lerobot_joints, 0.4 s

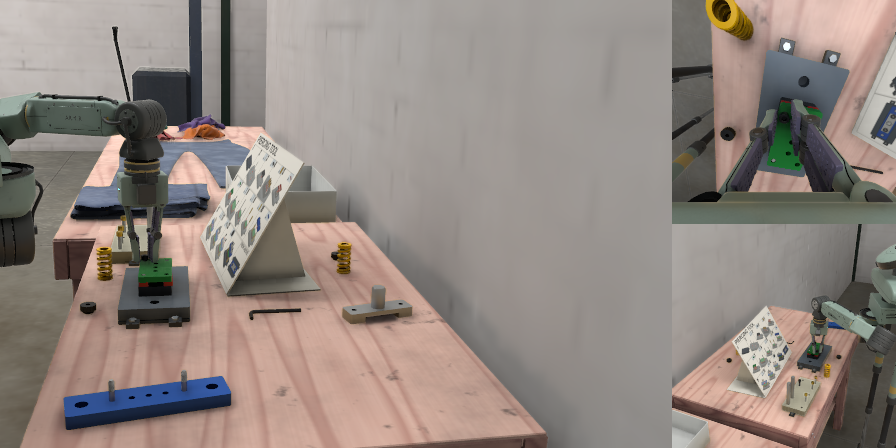R joints -86 109 62 139 -124 -92 42, 490 38 83, 0 0 -100, 98 -19 0, 17. Torso joints 601. Base. Camera -3 -1259 497, 56 79 -25, 82 -58 4
{"j1.pos": -85.9, "j2.pos": 109.4, "j3.pos": 61.7, "j4.pos": 139.3, "j5.pos": -124.0, "j6.pos": -92.3, "j7.pos": 42.1, "grip.pos": 15, "t1.pos": 601.5, "forward.pos": 0.0, "left.pos": 0.0, "turn_left.pos": 0.0}

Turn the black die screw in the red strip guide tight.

{"j1.pos": -86.5, "j2.pos": 110.4, "j3.pos": 61.8, "j4.pos": 139.3, "j5.pos": -124.4, "j6.pos": -91.2, "j7.pos": -9.5, "grip.pos": 15, "t1.pos": 600.5, "forward.pos": -0.1, "left.pos": -0.2, "turn_left.pos": 0.0}
